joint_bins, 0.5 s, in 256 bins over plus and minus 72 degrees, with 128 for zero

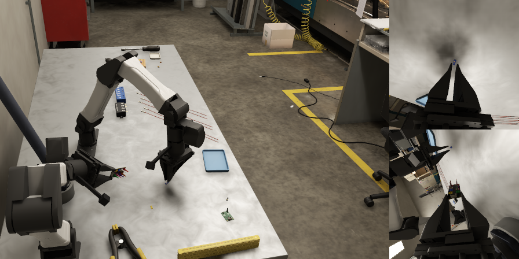R joints 94 -34 159 0 127 -59, 173 -41 110, 55 70 -45, -40 -25 -88, 29. L joints 37 30 89 60 93 78, 350 38 22, 4 3 -100, -66 76 -1, 10. Camera 275 -1005 865, 13 84 -53, 99 -12 5

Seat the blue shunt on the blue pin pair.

128 128 128 128 128 128 64 128 129 131 124 128 128 68
